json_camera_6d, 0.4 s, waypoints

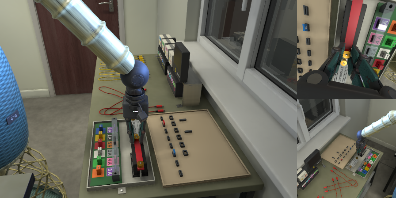R -41 125 831, 0 86 52, -100 2 -3, 19. Base. Camera 620, 0 -86 -51
{"arm": {"position": [-0.041, 0.125, 0.831], "rotation": [0.038, 0.516, -0.856, -0.999, 0.020, -0.033], "gripper": 0.019}, "base": [0.000, 0.000, 0.000]}

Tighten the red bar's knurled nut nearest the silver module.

{"arm": {"position": [-0.041, 0.119, 0.829], "rotation": [0.012, 0.516, -0.856, -1.000, 0.006, -0.011], "gripper": 0.030}, "base": [0.000, 0.000, 0.000]}
